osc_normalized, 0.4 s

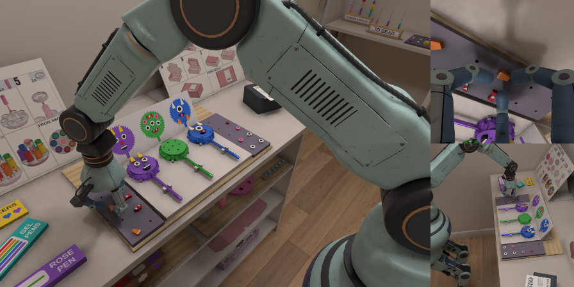R 518 155 37, 0 0 -100, 99 -13 0, 27, tips 0 -21 133, 18 11 133, -19 11 133. Base. Camera 60 393 606, 44 -65 -62, -80 -59 4

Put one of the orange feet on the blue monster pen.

[-0.004, 0.003, -0.082, 0.000, 0.000, 0.013, 0.85, 0.000, 0.035, 0.000, -0.039, -0.023, 0.000, 0.031, -0.017, 0.001, 0.000, 0.000, 0.000]
